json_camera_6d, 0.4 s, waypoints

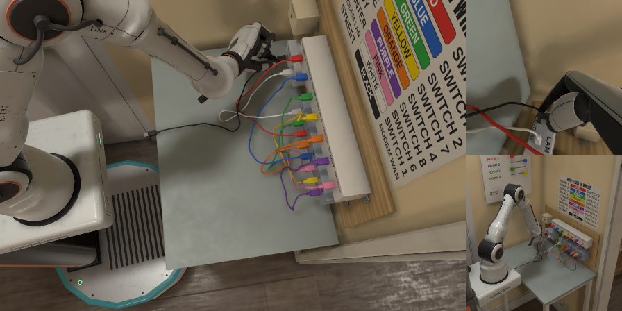R 112 -281 946, 77 6 63, -17 -94 29, 0, tips 23 56 177, 24 77 178, 9 63 90, -14 59 80, -31 59 73. Camera 920, -1 -32 -95
{"arm": {"position": [0.112, -0.281, 0.946], "rotation": [-0.613, 0.332, 0.717, -0.171, -0.942, 0.290], "gripper": 0.000, "thumb": [0.023, 0.056, 0.177], "index": [0.024, 0.077, 0.178], "middle": [0.009, 0.063, 0.090], "ring": [-0.014, 0.059, 0.080], "little": [-0.031, 0.059, 0.073]}}

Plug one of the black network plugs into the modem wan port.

{"arm": {"position": [0.116, -0.285, 0.945], "rotation": [-0.611, 0.331, 0.719, -0.170, -0.942, 0.289], "gripper": 0.000, "thumb": [0.024, 0.080, 0.168], "index": [0.027, 0.054, 0.169], "middle": [0.009, 0.064, 0.090], "ring": [-0.015, 0.061, 0.080], "little": [-0.030, 0.059, 0.072]}}
